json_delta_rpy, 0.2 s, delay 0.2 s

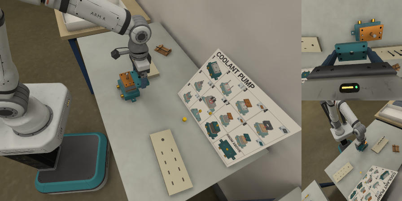R 542 108 179, 1 0 -100, -31 95 0, 92. Base. Camera 526 -362 693, 9 56 -83, 100 -8 5

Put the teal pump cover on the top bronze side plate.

{"arm": {"position": {"x": -17.9, "y": 19.5, "z": -12.8}, "rotation": {"roll": 0.1, "pitch": 0.0, "yaw": 0.4}, "grip": 0.74}}
